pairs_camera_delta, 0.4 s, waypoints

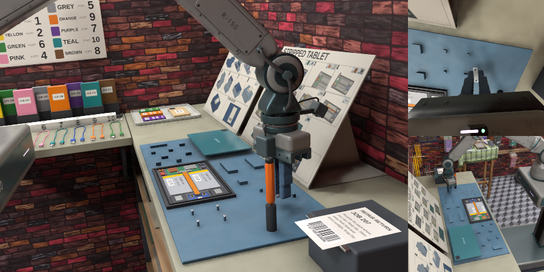R 148 103 766, 7 96 28, 48 21 -85, 10. Base. Camera 359, -8 -96 -28

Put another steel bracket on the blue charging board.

position x=-117 y=-21 z=+42 rotation rx=+0.6 ry=+9.2 rz=+2.8 grip=-3 | base forward=+0 left=+0 turn_left=+0.0
